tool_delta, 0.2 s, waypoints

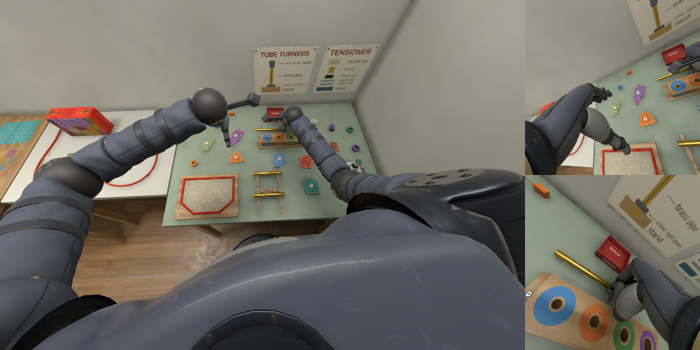R 95 683 577, 0 100 0, -4 0 100, 0, tips 21 44 80, 17 47 124, 6 44 74, -10 40 66, -22 39 60. L -130 463 389, 0 100 0, 34 0 -94, 96, tips 15 12 123, 21 -106 124, 4 -106 125, -13 -107 122, -28 -104 102. Base. Camera 1499, 0 90 43, 100 0 0

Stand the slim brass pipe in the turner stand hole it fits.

R509500500t500500501i500501500m500500500r500500500l500500500 L500500500 B500500500
